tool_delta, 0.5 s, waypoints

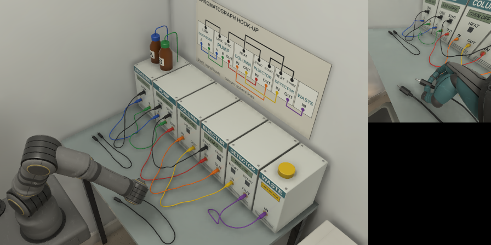R -209 1121 822, -47 87 11, 47 14 87, 2, tips 14 28 90, 15 47 92, 5 37 53. Base. Camera 1163, -1 68 73, 100 1 0

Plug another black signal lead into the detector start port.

R421522410503494571498t502514493i503487492m500500500 B500500500
